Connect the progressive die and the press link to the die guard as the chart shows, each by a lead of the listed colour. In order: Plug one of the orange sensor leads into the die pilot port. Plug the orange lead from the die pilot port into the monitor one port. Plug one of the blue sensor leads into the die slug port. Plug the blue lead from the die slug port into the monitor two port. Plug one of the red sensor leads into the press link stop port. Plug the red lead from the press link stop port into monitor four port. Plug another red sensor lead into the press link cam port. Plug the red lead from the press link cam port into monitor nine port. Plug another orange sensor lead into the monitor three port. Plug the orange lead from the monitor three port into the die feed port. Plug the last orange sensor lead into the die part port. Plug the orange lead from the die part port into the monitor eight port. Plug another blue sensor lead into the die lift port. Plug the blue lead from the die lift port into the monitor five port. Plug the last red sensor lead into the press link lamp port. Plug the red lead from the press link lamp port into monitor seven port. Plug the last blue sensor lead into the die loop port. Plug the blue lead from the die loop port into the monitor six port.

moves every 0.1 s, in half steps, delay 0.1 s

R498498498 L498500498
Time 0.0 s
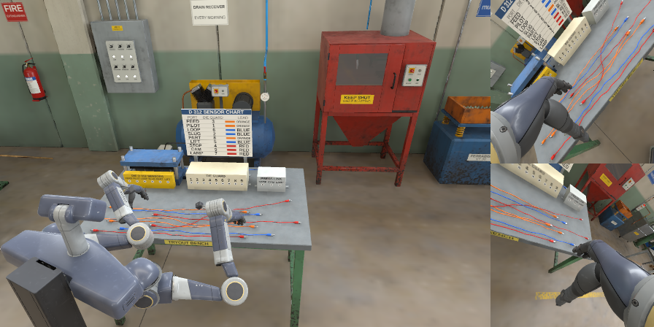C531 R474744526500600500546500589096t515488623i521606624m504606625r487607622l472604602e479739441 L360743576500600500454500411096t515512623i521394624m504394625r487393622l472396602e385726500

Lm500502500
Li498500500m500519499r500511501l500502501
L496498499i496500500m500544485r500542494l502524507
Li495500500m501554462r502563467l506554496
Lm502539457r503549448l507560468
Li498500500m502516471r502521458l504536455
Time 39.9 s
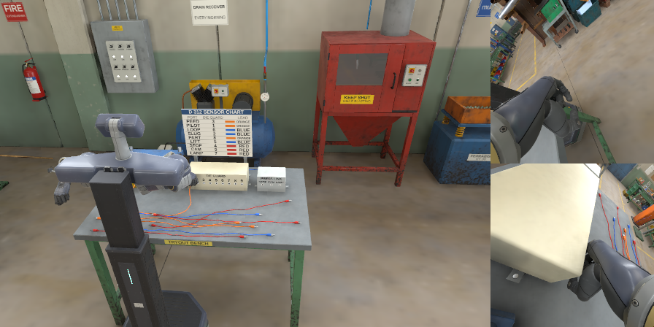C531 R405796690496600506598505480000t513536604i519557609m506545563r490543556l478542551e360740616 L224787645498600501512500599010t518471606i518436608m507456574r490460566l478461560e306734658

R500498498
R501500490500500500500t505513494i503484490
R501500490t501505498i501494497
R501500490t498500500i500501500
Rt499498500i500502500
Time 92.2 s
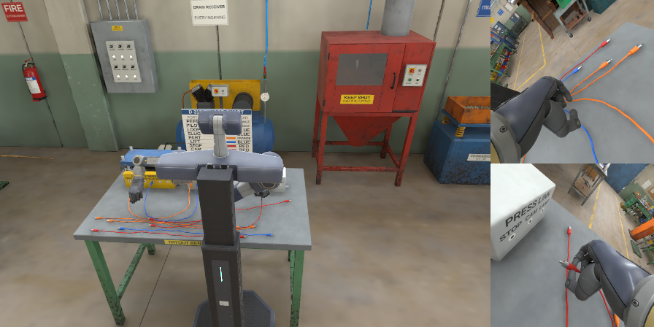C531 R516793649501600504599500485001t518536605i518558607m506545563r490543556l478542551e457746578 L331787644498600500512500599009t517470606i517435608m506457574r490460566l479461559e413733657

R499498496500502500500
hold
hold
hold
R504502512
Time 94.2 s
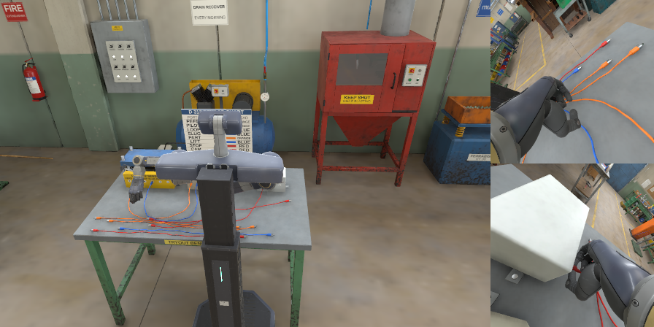C531 R518796675501600503599500484001t517536605i518558607m506545563r490543556l478542551e463743603 L331787643498600501512500599009t517470606i517435608m506457574r490460566l479461559e413732657

R501498522
R499498522
hold
hold
hold
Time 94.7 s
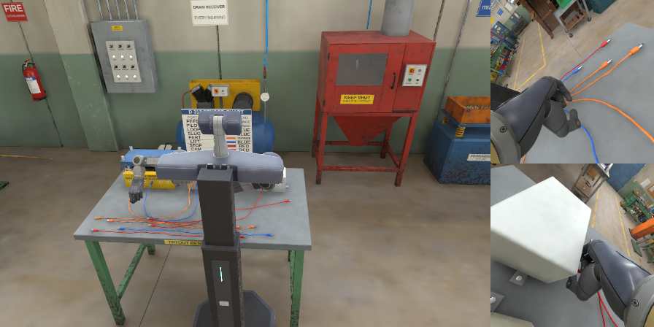C531 R518796676501600503599500484000t515536605i518558607m506545563r490543556l478542551e464743605 L331787643498600501512500599009t517470606i517435608m506457574r490460566l479461559e413732657

R500498502
R501498490500500500500t503513493i503487492
R498498488t501505498i501495498e493494493
Rt499499500i500501500
Rt499498500i500502500
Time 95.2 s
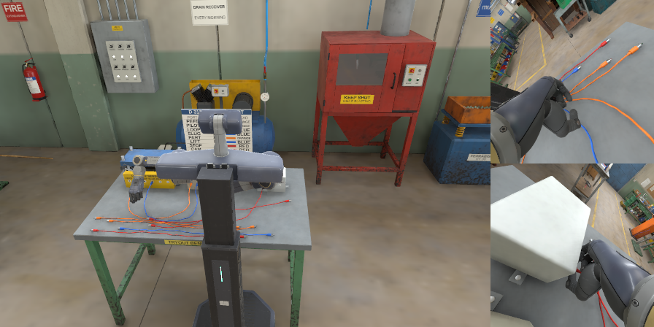C531 R518796676501600503599500484002t516535605i518559608m506545563r490543556l478542551e462743604 L331788644498600500512500599009t517470606i517435608m506457574r490460566l479461559e413732657

Rt499497500i500502500
R501500494t499496501i499502499
Rt500498500
Ri500501500
Rt501500500i500501501m500499505r500498503l500500502
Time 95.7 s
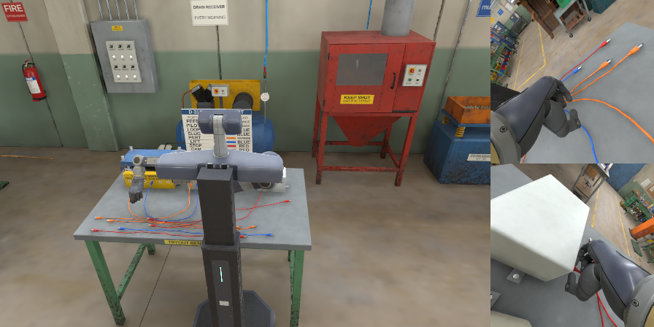C531 R518796675501600503599500484007t515531606i518562607m506545563r490543556l478542551e462743603 L331787644498600500512500599009t517470606i517435608m506457574r490460566l479461559e413732657

Rt501499501i500501501m500498507r500498506l501498505
R501496496i500501500m500498507r500499505l501496505
R501488492t501499501m500500506l501498505
R502478488t501499500r500500502l500500503
R509462479500504500500r500500502l500500503
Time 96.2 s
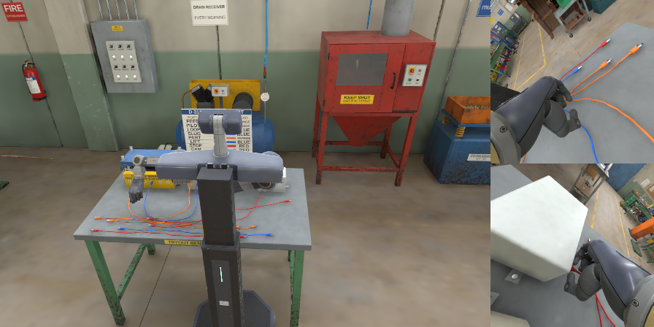C531 R518795674501600503599500484008t517530606i518564607m506543572r490541562l479539557e462743603 L331787644498600500512500599009t517470606i517435608m506457574r490460566l479461559e413732657

R522454465500510500500m500500501r500500502
R546466450500522500500m500500501r500500502e494488503
R569482441500530500500r500500502e504494516
R581490439500534500500e511500523
R581494441500536500500e516502530 L504498498
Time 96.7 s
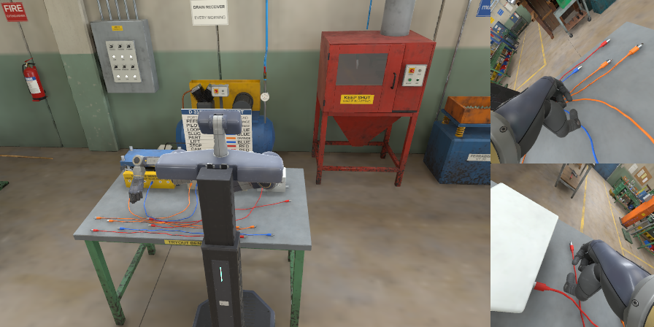C531 R530786662501600503594500466009t517530606i518564607m506543574r490541565l478539559e460740602 L331787644498600500512500599009t517470606i517435608m506457574r490460566l479461559e413732657

R579496441500536500500e521502536 L511498493
R579496443500534500500e527502541 L520500483500502500500
R582496445500534500500e534502546 L535502471500504500500
R582498447500534500500r500499501e541502551 L551504459500504500500
R582500449498534500500e547504554 L566508449500506500500
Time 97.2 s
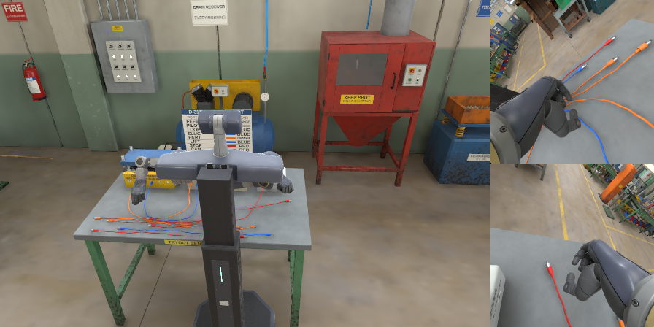C531 R552785647502600503577501437009t517530606i518564607m506543574r490541565l478539559e467741612 L336788639498600500514500599009t517470606i517435608m506457574r490460566l479461559e419734656

R580502451498536500500e554500558 L575514444500508500500
R581502453500536500500e560498557 L575524444500506500500
R581502453500534500500e567500554 L572532444500506500500
R581502453500534498500e575498553 L562534450500506500500
R581502453500534498500 L551528459498504500500
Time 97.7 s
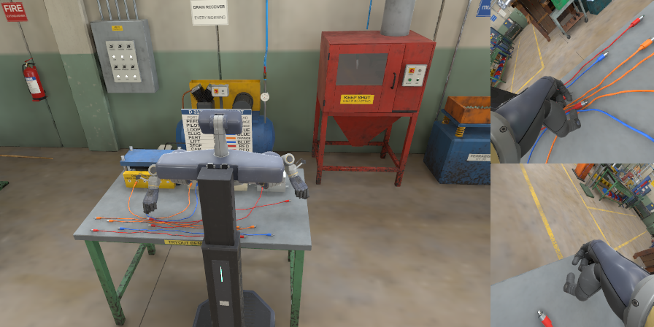C531 R577786633502600501549500413009t517530606i518564607m506543574r490540566l478539559e487740631 L357796624497600501521499598009t517470606i517435608m506457574r490460566l479461559e444742647

R579502456500534500500 L533520474
R579502456500534500500 L518510484500502498500
R579502454502534500500e599488532 L509506491
R579502454502534498500e602484525 L505502495
R579502454500534498500e607488515
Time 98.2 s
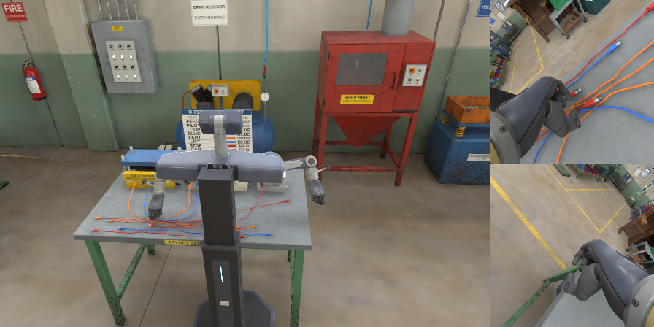C531 R599787621502600501517500402009t517530606i518564607m506543574r490540566l478539559e514738641 L363799620497600501523500597009t517470606i517435608m506457574r490460566l479461559e449743643

R577502454500534500500e608488506 L500500498
R569502459500530500500e599484499
R558500466500526500500 L500500498
R541498477500518498500
R524500483500510498500
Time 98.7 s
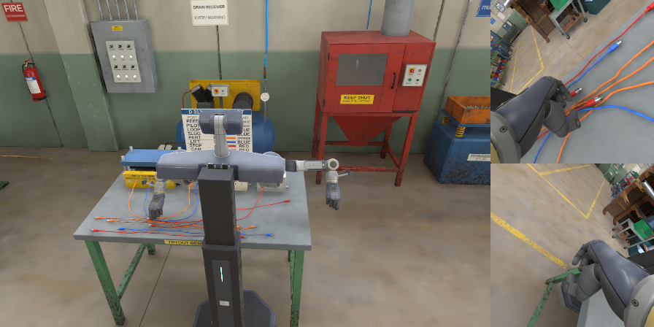C531 R616787611502600500492500400009t517530606i518564607m506543574r490540566l478539559e536735641 L363799619498600501523500597009t517470606i517435608m506457574r490460566l479461559e449743644

R509498491
hold
hold
hold
hold
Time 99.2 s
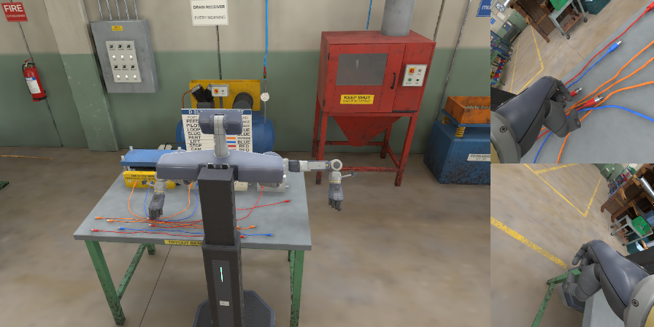C531 R618787610503600500489500401009t517530606i518564607m506543574r490540566l478539559e541735640 L363799619498600501523500597009t517470606i517435608m506457574r490460566l479461559e449743643

hold
R496500501 L498500498
L496502499
R496498499
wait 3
L482506498500504500500t500499500i500502499
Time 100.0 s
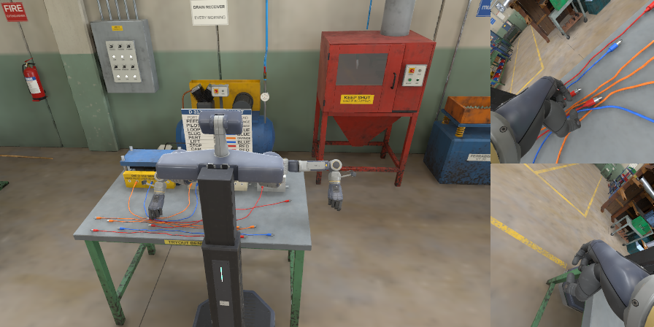C531 R617787610503600500489500401009t517530606i518564607m506543574r490540566l478539559e540735640 L363799619498600501523500597009t517470606i517435608m506457574r490460566l479461559e449744644

L466516500500510500500t501495498i501506497m500500498r500500499l500499499
L462524503500512500500t501498499i501502499m499500500r500499500l500499500
L470528504500510500500t501495498i501505498m500500498r500499498l500500499
L482530500t500501501i500500501m500500501r500500501l500500501e490508499
L494526499t500500501i500502500m500499500r500501500l501500500
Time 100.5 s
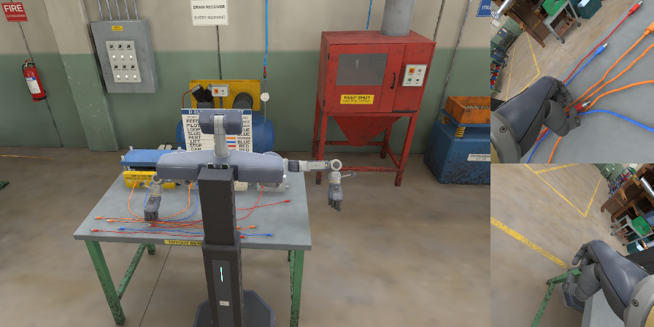C531 R617787610503600500489500401009t517530606i518564607m506543574r490540566l478539559e540735640 L355805620498600500530500595002t518465605i519440606m506457573r490459565l478461559e443747644

L500516498t500503502i500499501m500500501r500500501
L500514498t500505504i499497501
Lt500507505i499496501m500500501l500500501
Lt500508506
Lt500509506
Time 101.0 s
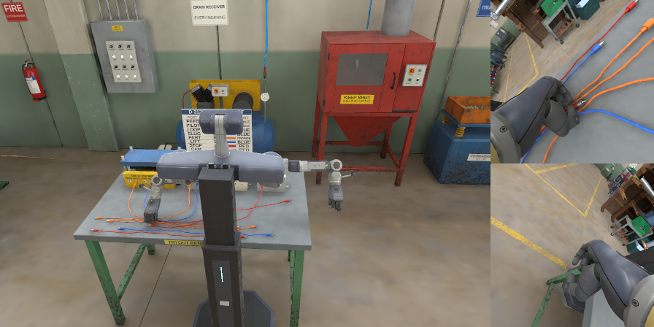C531 R618788610502600500489500401009t517530606i518564607m506543574r490540566l478539559e540735640 L355806620497600501530500595002t517464601i518438607m506457574r490460566l479461559e443748644

Lt500512507i500497500
L500510500t500513508
L500508498t500514507i499495500
L499506496500500500500t500510505
L500500498t500509502i499495500
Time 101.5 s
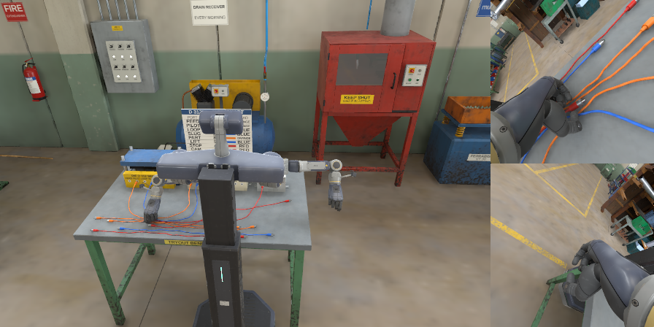C531 R618788610502600500489500401009t517530606i518564607m506543574r490540566l478539559e540735640 L355806620497600501530500595017t517476607i517432608m506456574r490459566l479461560e443748644

L500498500t500508502
R500500500500502500500 L500496502t499509501i499495500
L500494500
R498498498 L500494498t499506500i499496500
L500494498t500502499i500497500
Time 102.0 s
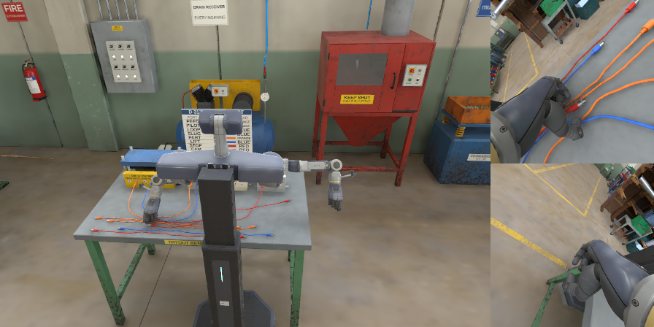C531 R618788610502600499488500401009t517530606i518564607m506543574r490540566l478539559e540735640 L355805620497600501531500595031t516487608i516425608m506456574r490459566l479461560e444747644

L500494498t499499500i499496501
L498494498t499498500
L498496498t499498500
L500498498
L500498498
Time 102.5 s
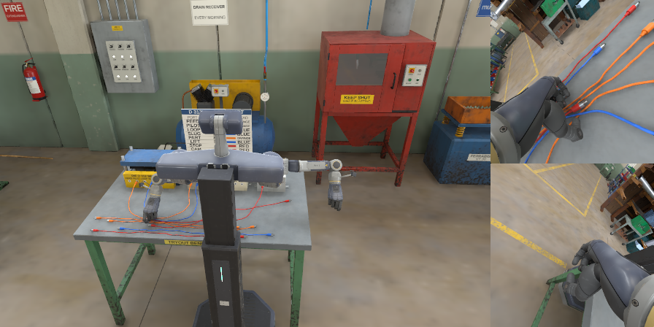C531 R618787610503600500488500401009t517530606i518564607m506543574r490540566l478539559e540734640 L355804620497600501531500595033t515487608i516421609m506456574r490459566l479461560e444747644

L500490498
L498480498t501496499i501504499
L498476500t502488499i502512499
L500478498t502488499
L501488496t501491499i500506499
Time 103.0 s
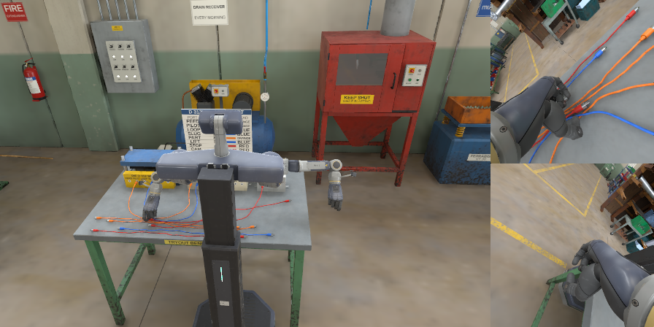C531 R618787610502600499488500401009t517530606i518564607m506543574r490540566l478539559e540734640 L355800620497600501531500595021t516479607i517429608m506456574r490459566l479461560e444745645

L506496497t500494499i500505500
L508500497t500503499i501505498m500500499r500500499l500500499
L510500497t500504500i500503500m500500501r500501500
L512502496t500499500m500500501
L512502496t500497500i500500501r500500501
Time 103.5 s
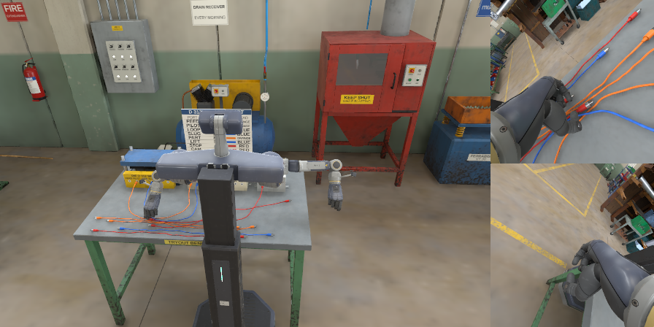C531 R618788610503600499488500401009t517530606i518564607m506543574r490540566l478539559e540734640 L357799620497600501531500595014t517475606i518436607m506457574r490460566l479461559e447745644

L512502496t500496500l500500501
L510500497t501494498i501507497m500500498r500499499l500500499
L508500497t501498500i500501500m500500499r499500500l500500501
L506500497i499498501r499500500
Lt500502501m500500501r500500501
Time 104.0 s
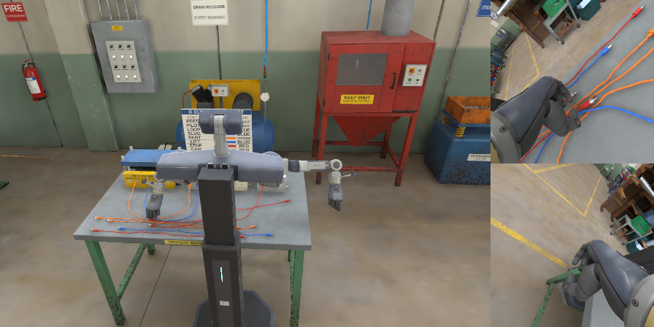C531 R618788610502600499488500401009t517530606i518564607m506543574r490540566l478539559e540734640 L360799620497600501531500595006t518468605i518439606m506457573r490460566l478461559e449745642

L500502498i500499500l501500500
L500502498e501492506
Le499492506
hold
hold
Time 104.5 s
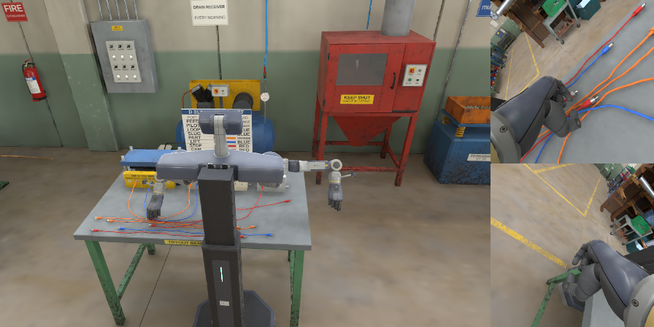C531 R618788610502600499488500401009t517530606i518564607m506543574r490540566l478539559e540735640 L361799619497600501531500595009t518470606i518436608m506457574r490460567l479461560e449744643

L508500497t500498499i500501499r500500499
L522500495500498498500t500496499i500504499m500500498r500500498l500500498
L544500494500494498500t500499500i500501500m500499500r500500499l500501500
L561500492500490500500t500497499i500503499m500500499r500500499l500500499
L577502490500488500500t500501501i500499501m500500501r500500501l500500501
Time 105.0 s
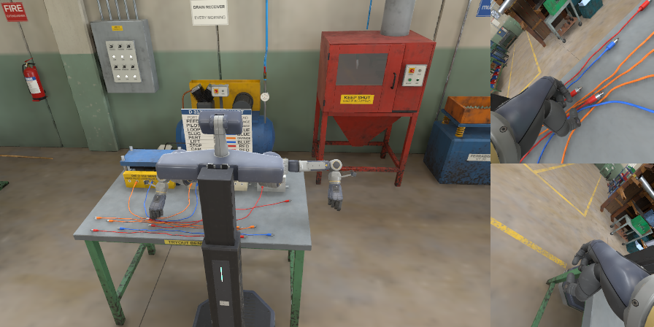C531 R617787610503600499488500401009t517530606i518564607m506543574r490540566l478539559e540735640 L368799619498600501528500596006t518468606i518438607m506456573r490460565l479461559e457743639

L590502491500488500500e571470457
L595502490500486500500e571462453
L595504488500486498500e566460449
L593504488500486498500e560458446
L592502490500486498500e553456445
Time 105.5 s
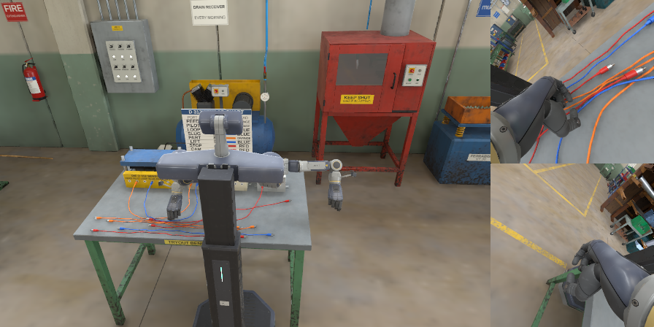C531 R618788610502600499488500401009t517530606i518564607m506543574r490540566l478539559e540735640 L391800616497600500517500599007t518468607i518437608m506457574r490460566l479461560e473735628

L582502492500488498500e542460450
L568502493500490498500e531464460
L544502494500492498500
L522502495
L508500499
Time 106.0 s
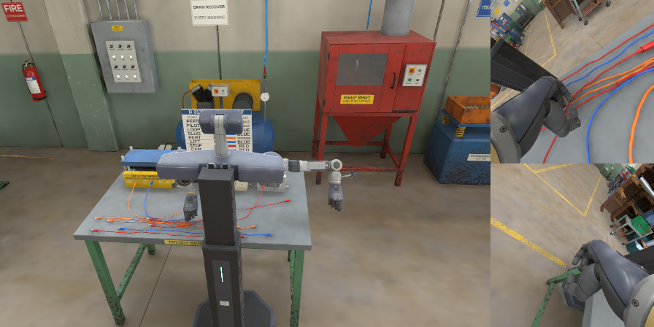C531 R618788610502600500488500401009t517530606i518564607m506543574r490540566l478539559e540734640 L412800614497600500506500600007t518469607i518437608m506457574r490460566l479461560e484725614

L504500499
L502500498500498500500
L500500498
hold
hold
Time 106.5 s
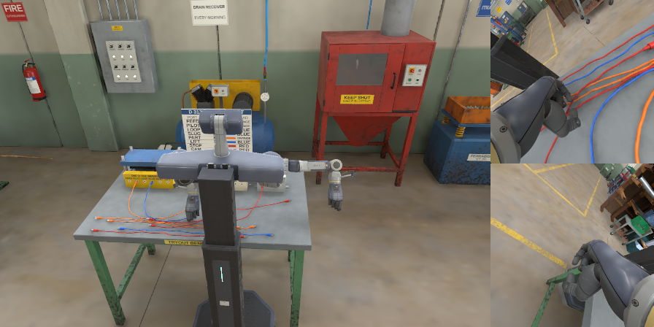C531 R618788610502600499488500401009t517530606i518564607m506543574r490540566l478539559e540734640 L413800614497600500505500600007t518469607i518437608m506457574r490460566l479461560e485724614

hold
hold
hold
L496500499
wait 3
L490508499
L480518501502502500500
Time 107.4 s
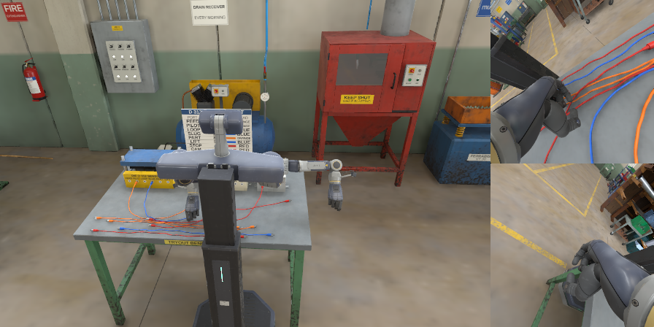C531 R618788610502600499488500401009t517530606i518564607m506543574r490540566l478539559e540734640 L413801615497600500505500600007t518469607i518437608m506457574r490460566l479461560e484725615

L478526499
L482530500
L490528499
L496524499
L498514496
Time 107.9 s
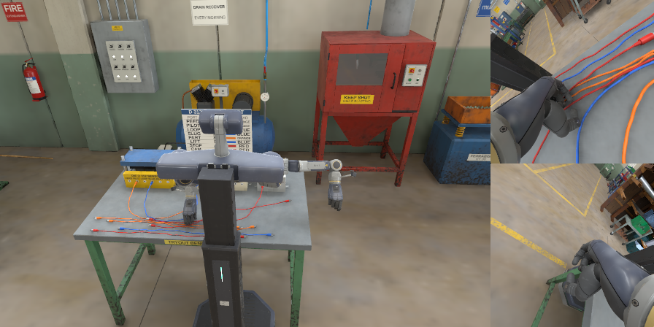C531 R618788610502600499488500401009t517530606i518564607m506543574r490540566l478539559e540734640 L409808615497600500506500600007t518469607i518437608m506457574r490460566l479461560e481730617

hold
Lt500495500i500504501
hold
Li500504501
Li501504501
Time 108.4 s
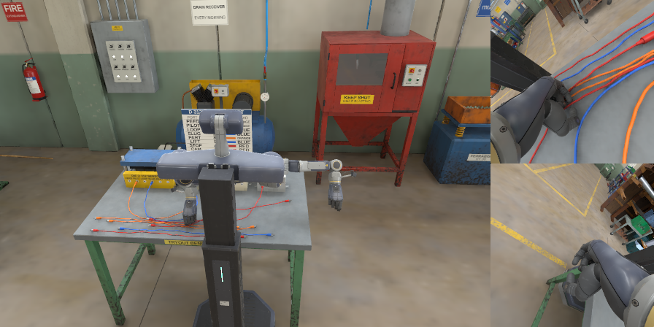C531 R618788610502600500488500401009t517530606i518564607m506543574r490540566l478539559e540734640 L409808614497600500505500600001t518464606i518440607m506457574r490460566l479461560e481731617

L499508504
Lt499503501i500504501
Li500504501
Lt500499499i500502499
Lt502489495i502509495m500500498r500500498l500500498
